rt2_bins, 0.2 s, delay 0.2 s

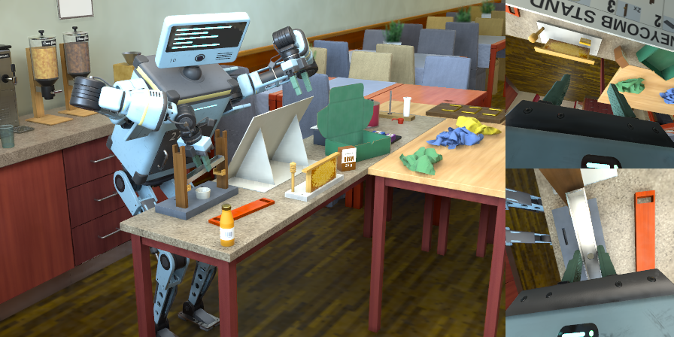R 397 -185 137, -7 41 -91, 99 17 0, 29. L 452 280 339, 40 8 -91, -18 98 1, 69. Base. Camera 1958 -1553 791, -66 68 -31, 72 69 -1

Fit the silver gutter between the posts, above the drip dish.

0 128 128 127 124 128 128 198 128 128 128 128 128 128 94 128 128 128
